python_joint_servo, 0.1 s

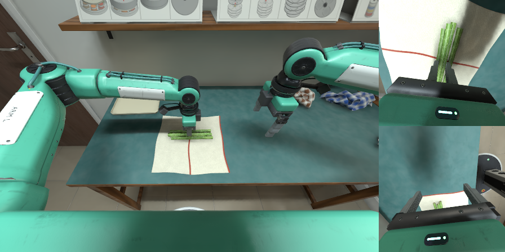R joints 111 60 -99 127 104 -91 -25, 446 -258 944, 0 0 -100, -100 -1 0, 110. L joints 93 20 -97 108 90 -83 0, 489 0 829, 0 -1 -100, 100 3 0, 19. Torso joints 504. Base. Head 0 50. Camera 132 -1 1291, 64 0 -77, 0 -100 0
right.servo_j([1.940, 1.051, -1.723, 2.213, 1.811, -1.595, -0.433])
right.gripper.move(0.110)
left.servo_j([1.620, 0.352, -1.694, 1.893, 1.574, -1.445, -0.004])
left.gripper.move(0.019)
torso.move(0.504)
base.move(0.000, 0.000, 0.000)
head.move(-0.002, 0.874)

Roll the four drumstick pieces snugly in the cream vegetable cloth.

right.servo_j([1.906, 0.988, -1.731, 2.169, 1.785, -1.566, -0.418])
right.gripper.move(0.102)
left.servo_j([1.628, 0.386, -1.684, 1.884, 1.589, -1.456, -0.048])
left.gripper.move(0.020)
head.move(-0.002, 0.871)
